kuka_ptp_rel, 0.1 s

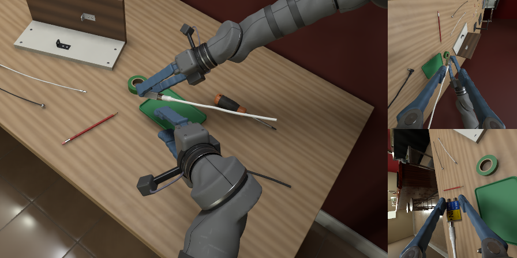R joints 102 10 -141 71 32 6 -33, 747 26 124, 52 59 -62, -1 -72 -70, 34. L joints 43 47 -44 129 55 -78 -29, 588 135 238, 78 -37 -50, 45 -22 87, 34. Camera 334 443 796, 30 -50 -81, -76 -64 11

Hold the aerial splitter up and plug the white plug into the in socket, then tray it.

R: PTP_REL {A1 0.53, A2 0.05, A3 -0.32, A4 1.51, A5 -0.87, A6 -2.82, A7 -0.58}
R: GRIP(0.0)
L: PTP_REL {A1 0.06, A2 1.29, A3 0.56, A4 0.92, A5 1.00, A6 0.08, A7 0.23}
